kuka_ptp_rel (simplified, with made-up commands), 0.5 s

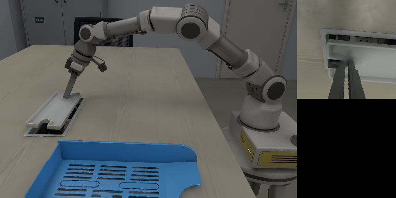R joints -14 50 -37 64 41 52 -25, 733 -39 34, 42 3 -91, -1 100 3, 6. Torso joints 36. Camera 441 834 401, -1 -92 -40, -100 0 3

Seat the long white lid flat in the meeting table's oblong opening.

PTP_REL {A1 0.30, A2 0.15, A3 0.86, A4 1.77, A5 0.83, A6 -2.14, A7 -0.83}
GRIP(0.0)
